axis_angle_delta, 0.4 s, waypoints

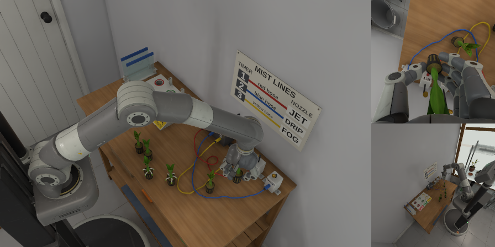R 688 -159 174, 2 2 -100, -56 83 0, 33, tips 0 -27 176, 30 21 177, 0 29 179, -30 20 177. Camera 239 -674 1258, 25 59 -77, 92 -39 0

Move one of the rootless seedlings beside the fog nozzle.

position: 2.8 8.3 -6.2; rotation: 0.27 -0.37 0.89 10.1; gripper: 1.9; thumb: 0.0 0.6 -0.2; index: 0.0 0.1 0.0; middle: 0.0 -1.0 -0.2; ring: 0.0 0.0 0.0
